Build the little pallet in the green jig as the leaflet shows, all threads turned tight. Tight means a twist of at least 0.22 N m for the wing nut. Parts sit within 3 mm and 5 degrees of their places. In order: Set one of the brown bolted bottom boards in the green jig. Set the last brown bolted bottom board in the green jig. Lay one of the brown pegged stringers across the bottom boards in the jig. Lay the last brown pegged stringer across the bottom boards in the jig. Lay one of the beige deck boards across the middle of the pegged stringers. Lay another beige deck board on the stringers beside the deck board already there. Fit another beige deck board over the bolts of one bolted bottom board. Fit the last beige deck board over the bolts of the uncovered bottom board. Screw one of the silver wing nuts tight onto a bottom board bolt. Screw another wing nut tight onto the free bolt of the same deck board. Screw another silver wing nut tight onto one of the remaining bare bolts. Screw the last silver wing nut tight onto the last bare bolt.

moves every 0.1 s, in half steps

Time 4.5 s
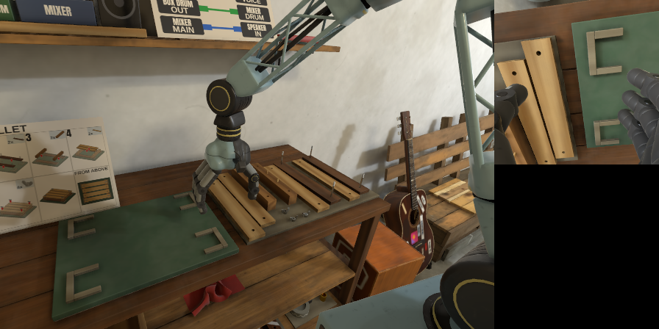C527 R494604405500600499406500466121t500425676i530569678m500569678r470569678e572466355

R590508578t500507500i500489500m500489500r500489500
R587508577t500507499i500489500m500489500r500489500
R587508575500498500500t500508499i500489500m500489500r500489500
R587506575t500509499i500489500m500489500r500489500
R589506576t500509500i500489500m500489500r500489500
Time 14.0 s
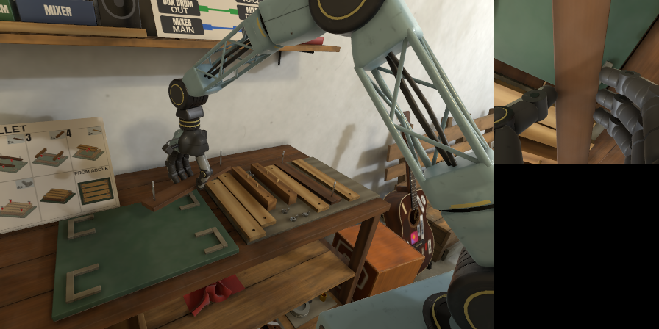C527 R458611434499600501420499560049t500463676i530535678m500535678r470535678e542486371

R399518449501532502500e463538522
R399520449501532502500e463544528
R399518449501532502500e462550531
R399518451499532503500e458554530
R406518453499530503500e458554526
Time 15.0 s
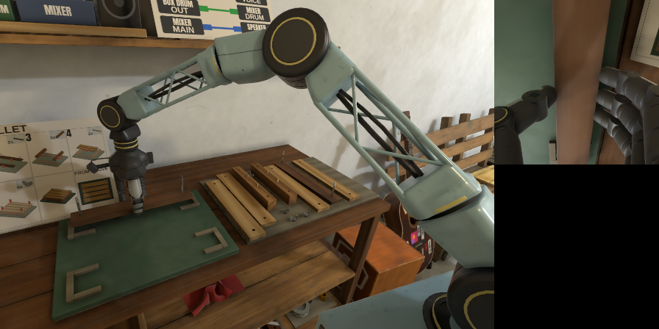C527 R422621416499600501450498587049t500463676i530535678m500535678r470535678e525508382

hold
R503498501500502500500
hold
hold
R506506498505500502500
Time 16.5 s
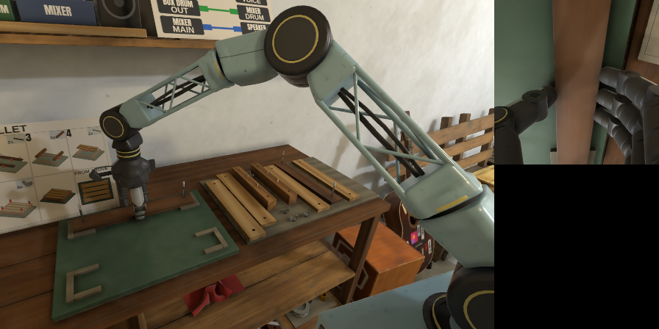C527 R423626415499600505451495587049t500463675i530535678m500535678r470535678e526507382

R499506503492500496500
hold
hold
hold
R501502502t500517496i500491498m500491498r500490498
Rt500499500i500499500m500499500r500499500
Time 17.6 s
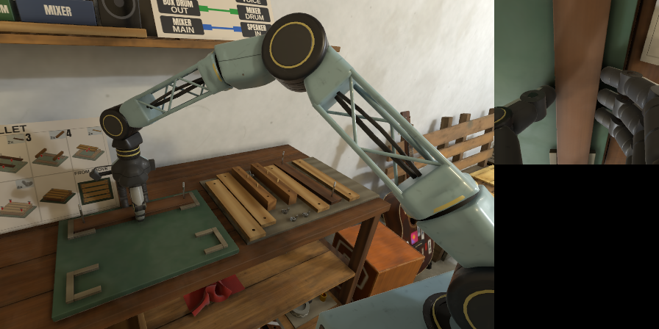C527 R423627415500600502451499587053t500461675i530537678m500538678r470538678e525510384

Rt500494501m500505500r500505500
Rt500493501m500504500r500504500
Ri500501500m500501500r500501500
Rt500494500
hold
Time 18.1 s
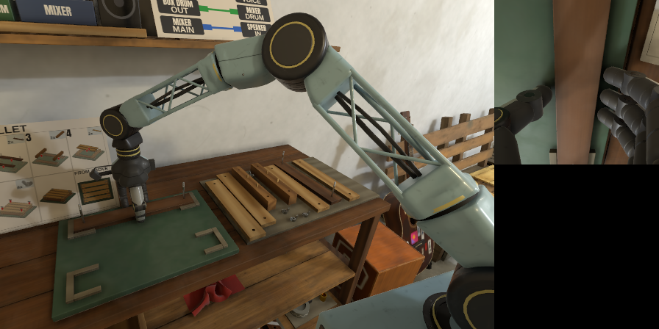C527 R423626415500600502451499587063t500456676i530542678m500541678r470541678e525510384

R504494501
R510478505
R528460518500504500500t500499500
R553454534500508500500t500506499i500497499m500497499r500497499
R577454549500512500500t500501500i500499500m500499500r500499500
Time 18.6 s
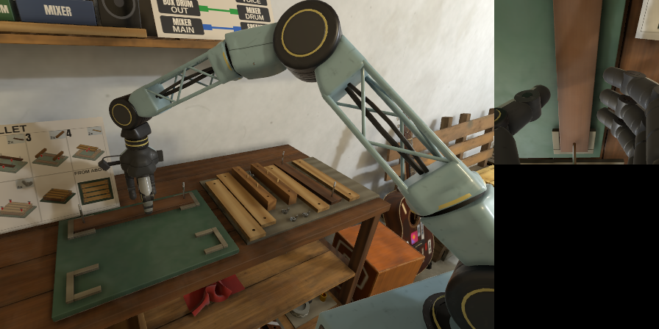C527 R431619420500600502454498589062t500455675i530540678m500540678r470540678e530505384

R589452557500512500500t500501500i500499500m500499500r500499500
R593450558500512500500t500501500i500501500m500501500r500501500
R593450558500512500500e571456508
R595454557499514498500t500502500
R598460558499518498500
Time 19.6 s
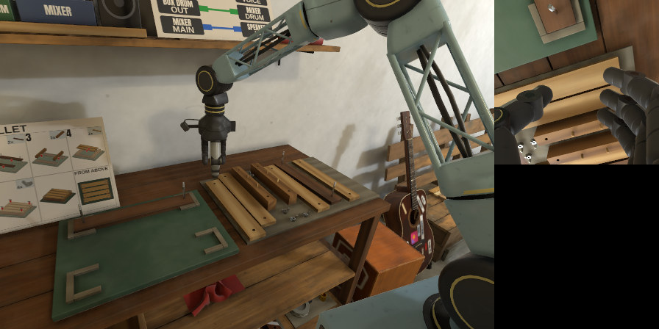C527 R481602448500600502488498599061t500457675i530541678m500541678r470541678e563483383

R612498545499536498500
R613502542500536500500
R612508540500538500500
R612510538500540500500
R612514538500540500500
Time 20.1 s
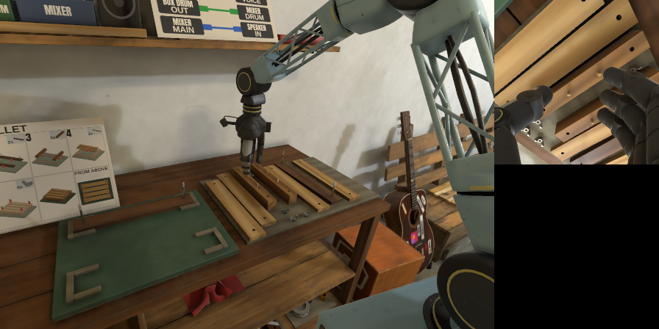C527 R510604458501600502521498598061t500457675i530541678m500541678r470541678e575478381

R609516537500540500500
R610518534500542500500
R608520535500542500500
R608520533500542500500e534498505
R608520533500540500500e533502509
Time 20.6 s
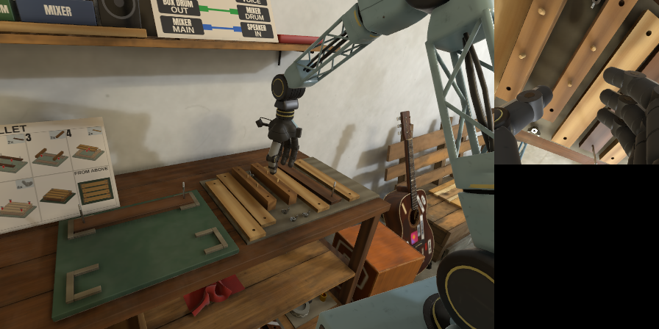C527 R537609467500600502555498583061t500457675i530541678m500541678r470541678e584476381

R608520533499540498500e529502511
R607520531499540498500
R605520532500542500500
R601524532502540499500
R589530527502534499500
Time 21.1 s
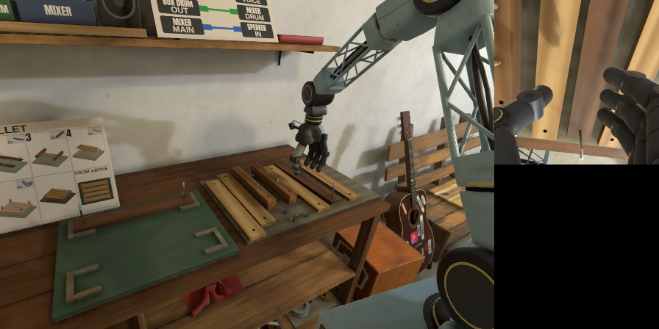C527 R564614475501600501581498559061t500457675i530541678m500541678r470541678e591477384

R562536518500524500500
R531540510
R508530504
hold
hold
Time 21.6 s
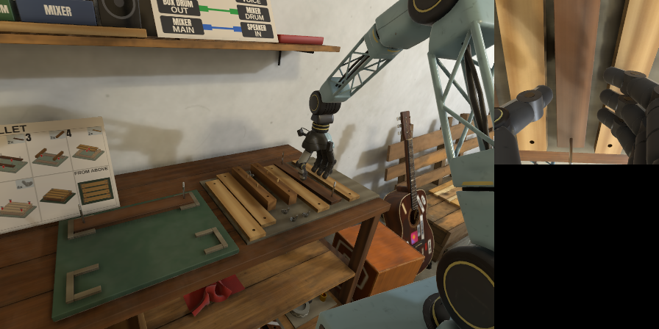C527 R570621477501600501585499552061t500457675i530541678m500541678r470541678e592480389

hold
R501506497502500495500
R505512496505500492500
R506516494507500491500
R507516495505500492500
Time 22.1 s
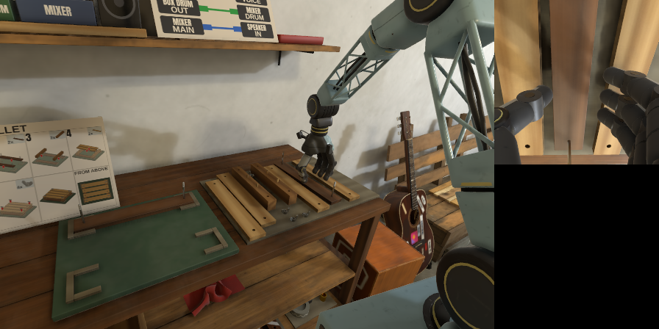C527 R571624476506600504585492552061t500457675i530541678m500541678r470541678e589480388

R503516497
R499518498
R502512499
R500504500
R494500496
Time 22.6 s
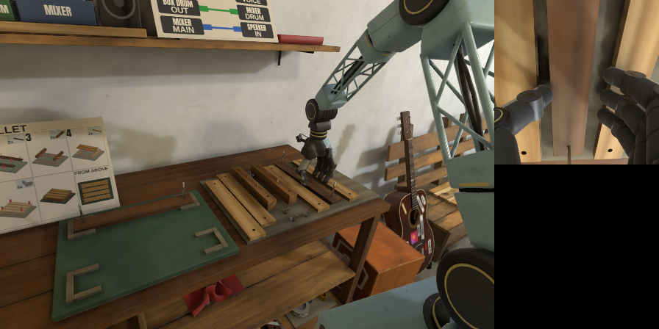C527 R571626476508600505585491552060t500457675i530541678m500541678r470541678e588480389

R488500491
R484500491t500499501
R487500492
R492500495
R497500497t500498501
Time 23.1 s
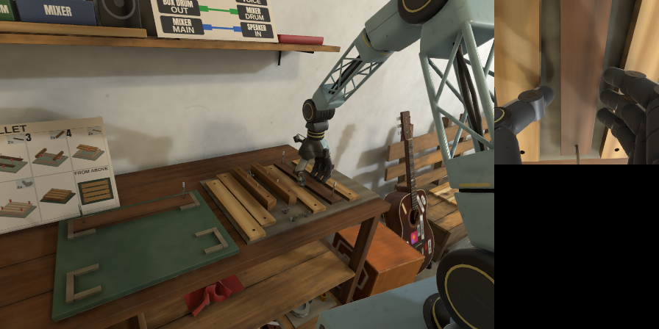C527 R568626474508600505585491552059t500458676i530541678m500541678r470541678e586480388

R500492500
R503486501
R503486501
Rt500500499
R501500502
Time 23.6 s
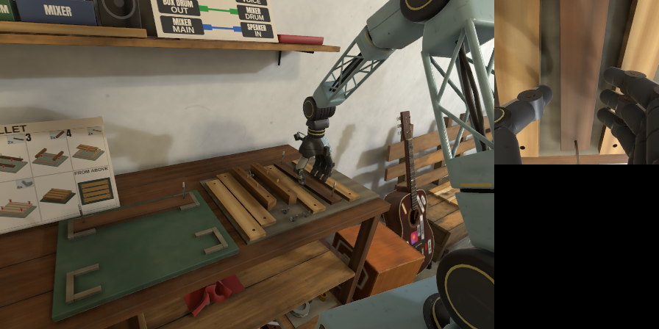C527 R568624474508600505585491552061t500457676i530541678m500541678r470541678e587479387

hold
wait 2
R503502503498500505500t500501500
R506506504495500508500t500506500i500497500m500497500r500497500
R510514505495500508500t500501500i500499500m500499500r500499500
R505520502496500508500t500505500i500497500m500497500r500497500
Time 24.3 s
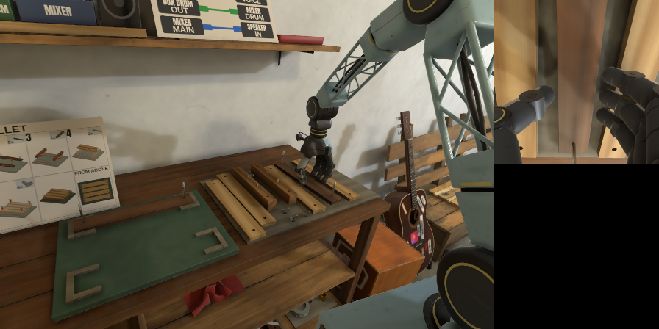C527 R570626475504600502585496553057t500460676i530540678m500539678r470539678e590480389

R503522501498500505500t500499500i500499500m500499500r500499500e519512517
R503520501
hold
R500504500
R500502500
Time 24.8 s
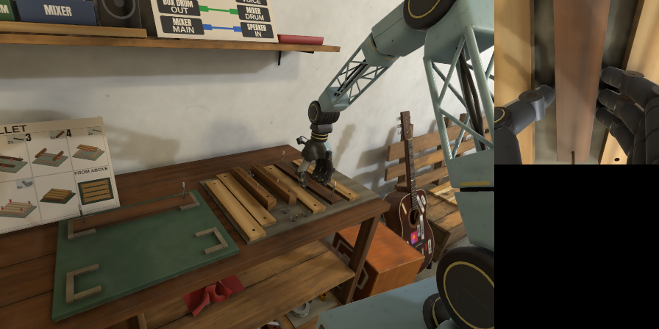C527 R570629475501600501585498553056t500459676i530539678m500539678r470539678e592482392

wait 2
R500504500
Rt500501500i500498500m500498500r500499500
Rt500504500i500495500m500495500r500495500
hold
Rt500504500i500495500m500499500r500495500
Rt500506499i500498499m500498499r500498499
Rt500518496i500492498m500491498r500492498
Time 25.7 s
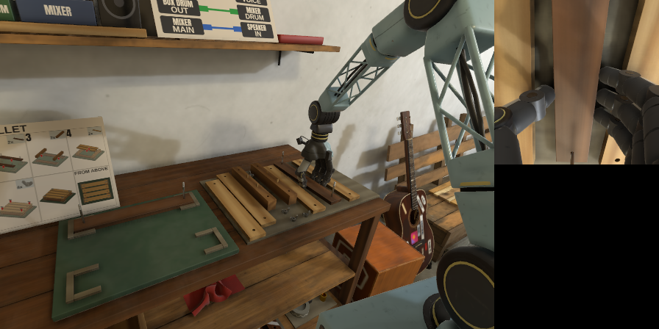C527 R570629475501600501585499553053t500460676i530535678m500536678r470535678e592482392

Rt500530490i500486496m500485496r500486496
R502504499t500533489i500484496m500484496r500484496
R502500499t500533489i500483496m500483496r500484496
R501484497r500483496
R497464492501496497500
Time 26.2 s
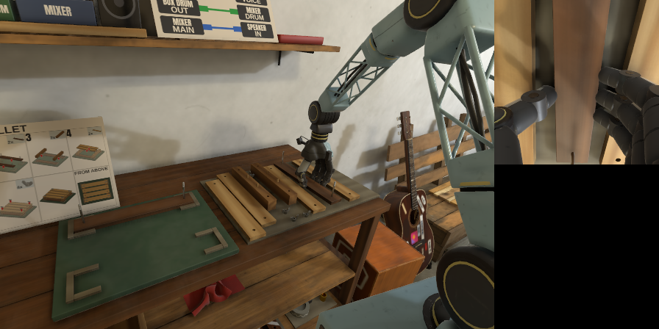C527 R570629475501600501585499553049t500463675i530535678m500535678r470535677e592482391

R480444469502488499500
R463436445500480500500
R449434425500472500500
R441436419499468498500
R435446415499468498500
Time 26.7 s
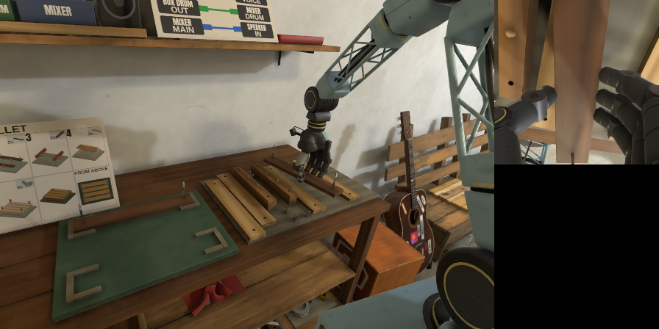C527 R561614461502600502574498567049t500463675i530535678m500535678r470535677e591472375

R427460416498466501500
R419474417498466501500
R413484419498464501500
R411492418500464500500
R409496420500466500500e487490475
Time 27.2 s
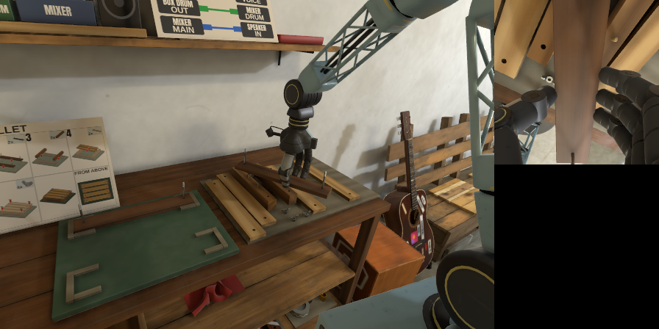C527 R540608440501600502550497587049t500463675i530535678m500535678r470535677e587466362

R408500423498466501500e486494484
R409504425498466501500
R407508425498466501500
R406508423499466503500
R407512425499466503500
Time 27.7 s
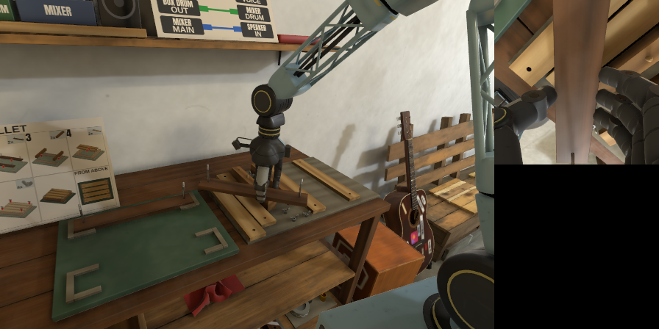C527 R517609421501600502522498598049t500463675i530535678m500535678r470535677e581465359

R407512425500468500500
R405514426500468500500
R405514426498466501500
R406514428499466503500
R406514428499466503500
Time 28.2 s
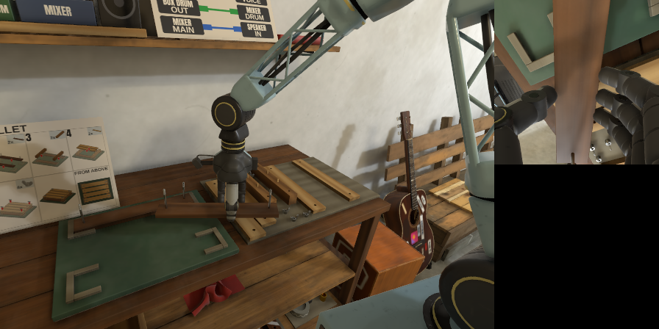C527 R493612402501600502492498600049t500463675i530535678m500535678r470535677e571468360

R406516428501468502500e455522516
R406514428501468502500e451524518
R408514427498468501500e447526513
R408514427498466501500e442526510
R413514431499468503500e446528509
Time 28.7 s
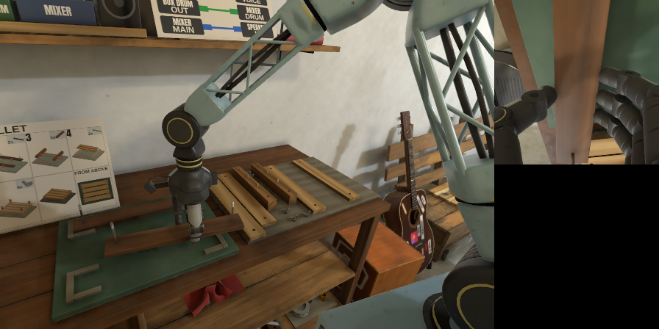C527 R469617383501600502464498593049t500463675i530535678m500535678r470535677e557474363

R423512441499472503500
R450518461501482502500
R474524480501492502500
R494516494
R499506498
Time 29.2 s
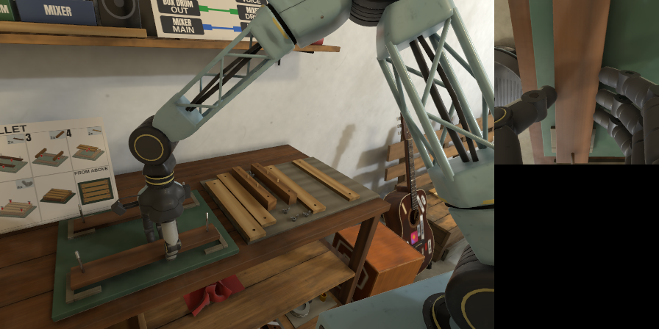C527 R457621374500600502451498587049t500463675i530535678m500535678r470535677e547479365

R502498499498500501500
hold
R501498502
R500500500501500502500
R503508503504500505500
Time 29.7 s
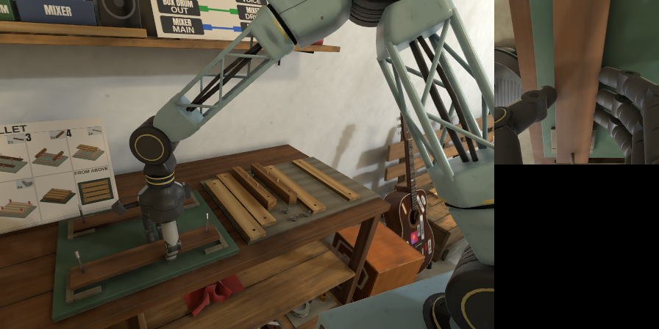C527 R457622374499600502451498587049t500463675i530535678m500535678r470535677e547480365

R506514504507498508500
R505514502
R503512501
R500508500
R501506497
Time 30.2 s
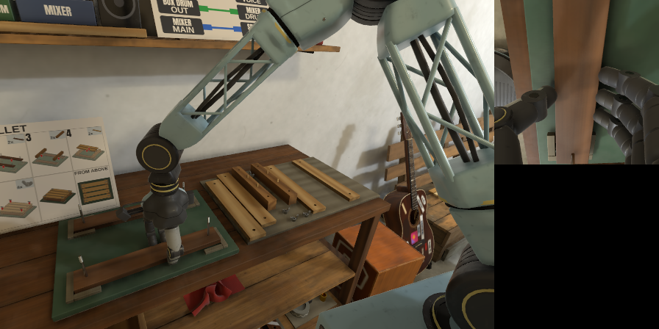C527 R458625375496600505450494586049t500463675i530535678m500535678r470535677e547479364

R503502497501502502500
R503502497
R501504497498500501500
R500506500495500498500
R499508503492500496500
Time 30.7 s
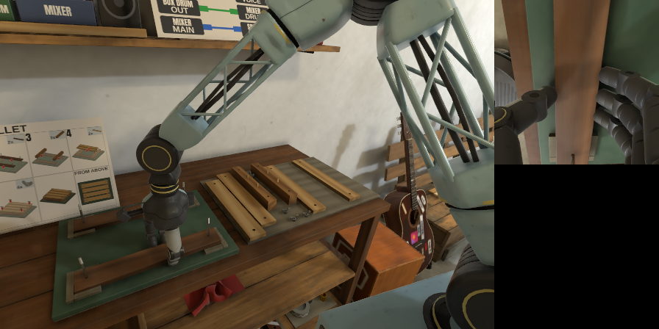C527 R458625374497600504451495587049t500463675i530535678m500535678r470535677e547480364

R499510504493500498500
R499508503494500500500
hold
hold
R501496502500500500500
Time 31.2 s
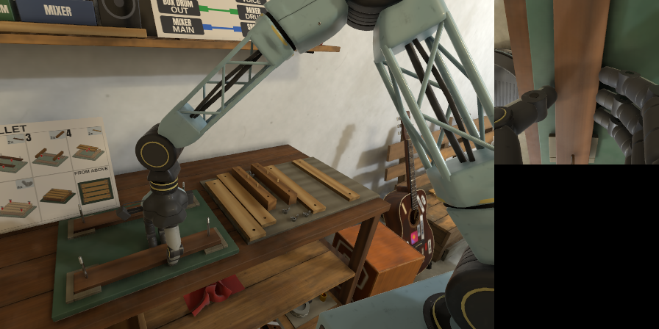C527 R458626375498600500451499587049t500463675i530535678m500535678r470535677e547481367

R499484503
R498478501499500503500
R500478500498500505500
hold
hold
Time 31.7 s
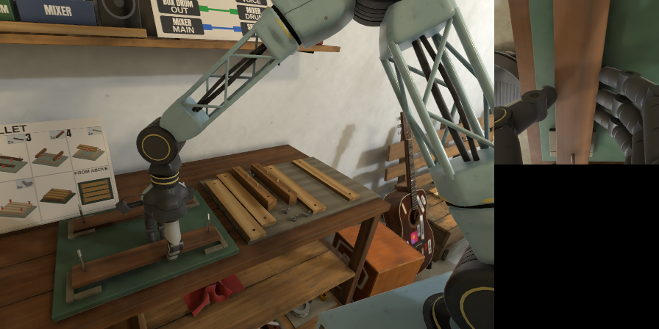C527 R458622375496600500451498587049t500463675i530535678m500535678r470535678e549479366

Rt500531490i500481495m500482496
hold
hold
R501504497505500502500
R501510496510500505500
R501512496508500505500
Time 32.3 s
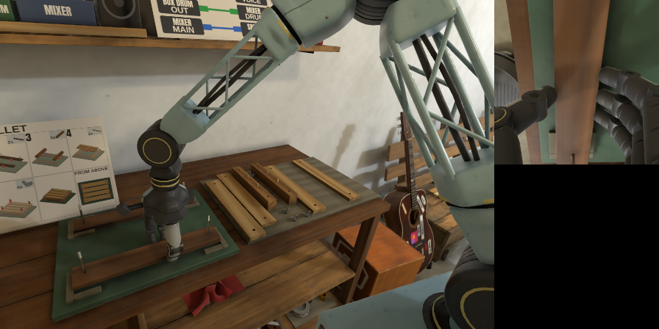C527 R458623375495600503451495587049t500463675i530535678m500535678r470535678e549479364

R502510499
R503506501
R502504499
R501502497
R503502497
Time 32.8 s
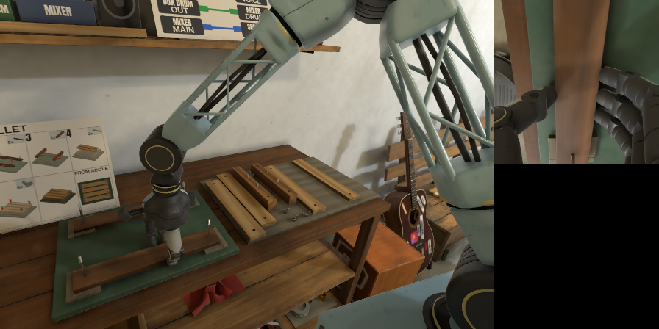C527 R458625374494600504451493587049t500463675i530535678m500535678r470535678e548479363

R501502497499500498500
R500502500497500497500
R501506502492500496500
R499506504492500496500
hold
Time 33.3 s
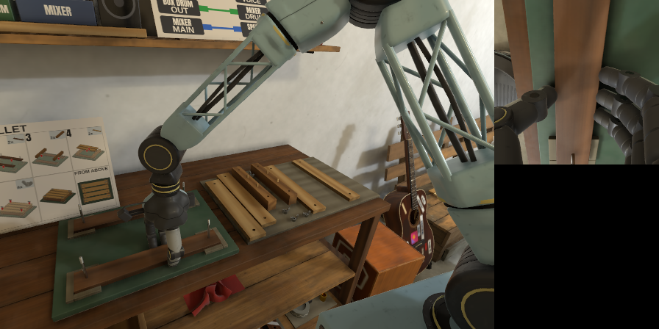C527 R458626375496600501451497587049t500463675i530535678m500535678r470535678e547480366

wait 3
R500502500t500516496i500490498m500491498r500491498
Rt500501500i500499500m500499500r500499500
Rt500499500i500501500m500501500r500501500
hold
R502502499500500500500t500499500i500501500m500501500r500501500
hold
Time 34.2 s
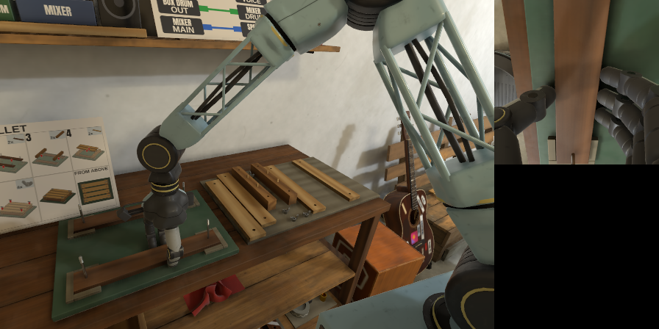C527 R458627375497600500451498587053t500461675i530537678m500537678r470537678e547481367

Rt500496500i500503500m500504500r500504500
Rt500496500i500504500
Rt500496500i500503500r500504500
Rt500496500i500501500m500501500
hold
hold
